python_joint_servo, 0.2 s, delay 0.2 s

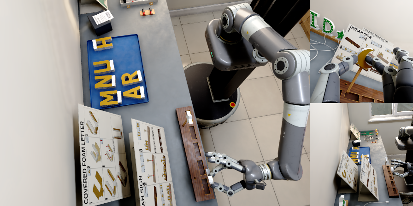R joints -98 62 -12 66 -102 96 162, 322 696 243, 99 -1 -14, 5 -91 40, 18, tips 0 -22 176, 30 95 176, 0 20 178, -30 95 176. Torso joints 746. Base. Camera 562 662 1125, -6 -35 -94, -99 15 0
arm.servo_j([-1.705, 1.074, -0.216, 1.147, -1.787, 1.681, 2.827])
arm.gripper.move(0.018)
arm.move_thumb(0.000, -0.022, 0.176)
arm.move_index(0.030, 0.095, 0.176)
arm.move_middle(0.000, 0.020, 0.178)
arm.move_ring(-0.030, 0.095, 0.176)
torso.move(0.746)
base.move(0.000, 0.000, 0.000)

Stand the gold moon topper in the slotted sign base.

arm.servo_j([-1.688, 1.154, -0.231, 1.105, -1.804, 1.667, 2.867])
arm.gripper.move(0.003)
arm.move_thumb(0.000, -0.016, 0.173)
arm.move_index(0.030, 0.094, 0.176)
arm.move_middle(0.000, 0.010, 0.174)
